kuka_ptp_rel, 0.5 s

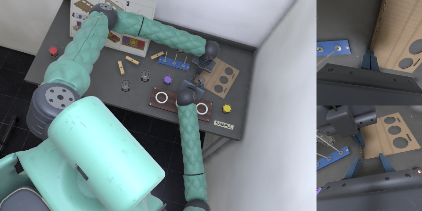R joints 22 7 -54 98 -11 -64 -138, 738 177 38, 75 25 -62, 31 -95 0, 56. L joints 61 40 -84 89 68 -77 -112, 803 220 24, 0 0 -100, 31 -95 0, 1. Torso joints 870. Base. Camera 61 -101 1349, 31 22 -93, 76 -65 10

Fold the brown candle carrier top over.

R: PTP_REL {A1 1.13, A2 -0.38, A3 0.05, A4 -3.99, A5 0.45, A6 3.01, A7 0.50}
L: PTP_REL {A1 -0.03, A2 0.08, A3 0.01, A4 0.05, A5 0.17, A6 0.12, A7 -0.57}
L: GRIP(0.6)
